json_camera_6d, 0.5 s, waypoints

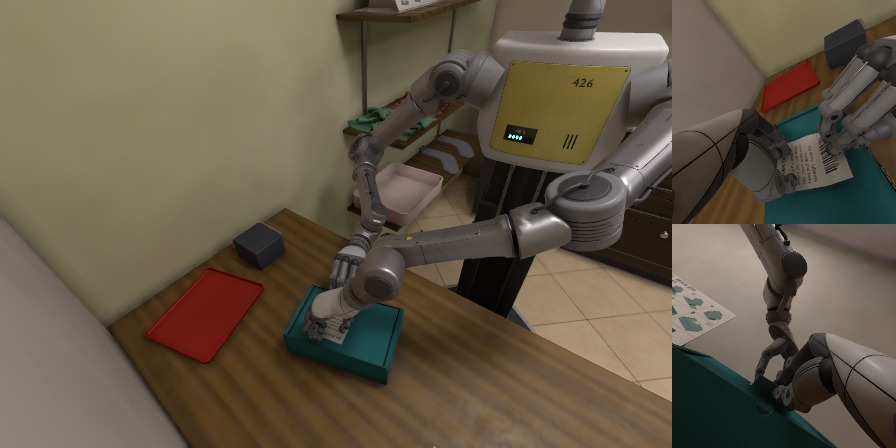R 19 179 788, -28 91 -29, -25 -36 -90, 0, tips 17 43 134, 25 54 135, 7 54 135, -11 49 130. L -9 239 737, 7 77 63, 99 1 -12, 29, tips 15 -29 133, 24 -72 134, 7 -75 134, -11 -78 131. Base. Camera 1599, -7 -77 -63
{"right": {"position": [0.019, 0.179, 0.788], "rotation": [0.927, 0.179, -0.328, -0.247, -0.365, -0.898], "gripper": 0.000, "thumb": [0.017, 0.043, 0.134], "index": [0.025, 0.054, 0.135], "middle": [0.007, 0.054, 0.135], "ring": [-0.011, 0.049, 0.130]}, "left": {"position": [-0.009, 0.239, 0.737], "rotation": [0.101, -0.635, 0.766, 0.993, 0.012, -0.121], "gripper": 0.029, "thumb": [0.015, -0.029, 0.133], "index": [0.024, -0.072, 0.134], "middle": [0.007, -0.075, 0.134], "ring": [-0.011, -0.078, 0.131]}, "base": [0.000, 0.000, 0.000]}

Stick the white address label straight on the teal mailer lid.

{"right": {"position": [0.018, 0.176, 0.781], "rotation": [0.931, 0.173, -0.321, -0.243, -0.362, -0.900], "gripper": 0.000, "thumb": [0.017, 0.042, 0.134], "index": [0.025, 0.056, 0.136], "middle": [0.006, 0.056, 0.135], "ring": [-0.011, 0.051, 0.130]}, "left": {"position": [-0.006, 0.247, 0.743], "rotation": [0.099, -0.637, 0.765, 0.993, 0.009, -0.121], "gripper": 0.029, "thumb": [0.014, -0.029, 0.134], "index": [0.024, -0.074, 0.135], "middle": [0.007, -0.075, 0.135], "ring": [-0.011, -0.078, 0.131]}, "base": [0.000, 0.000, 0.000]}
